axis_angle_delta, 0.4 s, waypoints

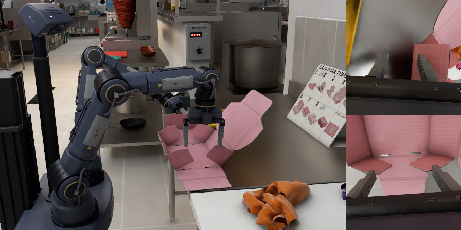R 508 -137 903, -5 0 -100, 100 6 -5, 108. L 510 226 856, 57 -57 -59, 5 -69 72, 54. Base. Camera 294 -1348 1366, 9 95 -28, 99 -10 -2

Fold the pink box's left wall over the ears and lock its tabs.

right position: -1.5 0.2 -1.3; rotation: -0.03 -1.00 -0.02 2.5; gripper: 8.6
left position: 0.0 0.0 0.0
base: 0.0 0.0 0.0
